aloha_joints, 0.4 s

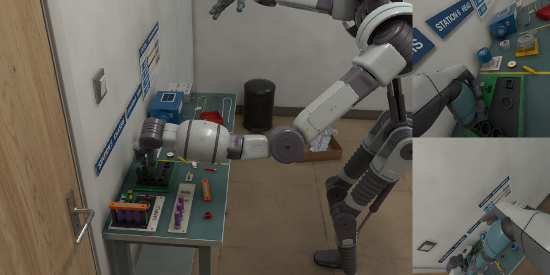R joints 105 36 -60 133 -126 100 -25, 603 25 1373, 46 73 -51, 70 -65 -30, 119, tips 21 -14 152, 30 130 154, 6 130 155. L joints 61 20 -12 57 51 -75 -52, 881 300 837, 0 2 -100, -66 75 1, 2, tips 25 -41 133, 27 -72 135, 9 -54 87. Torso joints 517. Base. Camera 503 1615 1807, 10 -85 -52, -99 -11 -1
[1.071, 0.357, -0.214, 0.989, 0.891, -1.307, -0.908, 0.02, 0.025, -0.041, 0.133, 0.027, -0.072, 0.135, 0.009, -0.054, 0.087, 1.830, 0.630, -1.040, 2.323, -2.197, 1.753, -0.434, 1.00, 0.021, -0.014, 0.152, 0.030, 0.130, 0.154, 0.006, 0.130, 0.155, 0.517, 0.000, 0.000, 0.000]

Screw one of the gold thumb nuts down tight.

[1.337, 0.303, -0.305, 0.491, 1.058, -1.507, -1.602, 0.00, 0.025, -0.048, 0.130, 0.028, -0.065, 0.132, 0.009, -0.054, 0.083, 1.831, 0.629, -1.040, 2.320, -2.196, 1.752, -0.436, 1.00, 0.021, -0.014, 0.152, 0.030, 0.130, 0.154, 0.006, 0.130, 0.155, 0.517, 0.000, 0.000, 0.000]
